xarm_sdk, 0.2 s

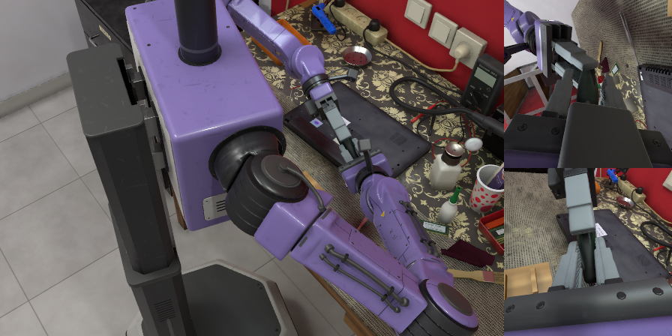R 375 10 151, 16 93 -33, 93 -3 36, 22. L 374 43 156, 9 -94 -33, 35 34 -87, 40. Base. Camera -107 -685 1096, 21 59 -78, 94 -34 -1
right.set_servo_cartesian([375.4, 10.4, 151.3, 132.4, -61.1, 131.8])
right.set_gripper_position(196)
left.set_servo_cartesian([374.2, 42.7, 156.3, -110.7, 21.1, 177.7])
left.set_gripper_position(360)
base.move(0.0, 0.0, 0.0)

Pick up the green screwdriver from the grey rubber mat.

right.set_servo_cartesian([375.4, 10.4, 151.4, 132.4, -61.0, 131.8])
right.set_gripper_position(0)
left.set_servo_cartesian([374.3, 42.7, 156.2, -110.8, 21.1, 177.7])
left.set_gripper_position(0)
base.move(0.1, 0.0, 0.0)
